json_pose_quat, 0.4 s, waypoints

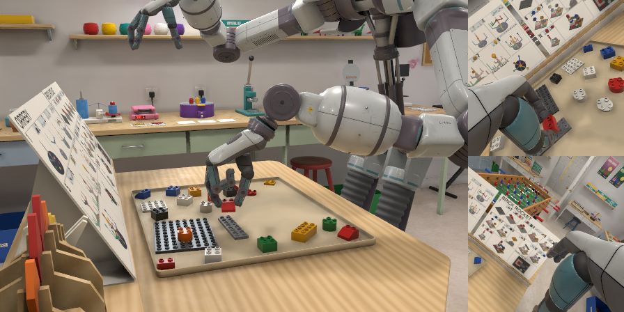R 650 -300 427, 0 0 -100, 100 0 0, 119, tips 21 -14 152, 30 130 154, 6 130 155. L 654 245 65, 0 0 -100, -95 30 1, 12, tips 21 -36 152, 24 -82 154, 9 -56 79. Camera 1064 1140 390, -42 -88 -22, -90 43 -1
{"right": {"position": [0.650, -0.300, 0.427], "rotation": [0.002, 0.707, 0.708, -0.001], "gripper": 0.119, "thumb": [0.021, -0.014, 0.152], "index": [0.030, 0.130, 0.154], "middle": [0.006, 0.130, 0.155]}, "left": {"position": [0.654, 0.245, 0.065], "rotation": [0.002, 0.590, -0.807, -0.002], "gripper": 0.012, "thumb": [0.021, -0.036, 0.152], "index": [0.024, -0.082, 0.154], "middle": [0.009, -0.056, 0.079]}}

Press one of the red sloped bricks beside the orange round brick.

{"right": {"position": [0.650, -0.300, 0.428], "rotation": [0.000, 0.707, 0.707, 0.000]}, "left": {"position": [0.736, 0.297, 0.077], "rotation": [0.000, 0.619, -0.786, -0.002], "gripper": 0.000, "thumb": [0.023, -0.057, 0.146], "index": [0.026, -0.060, 0.147], "middle": [0.009, -0.056, 0.078]}}
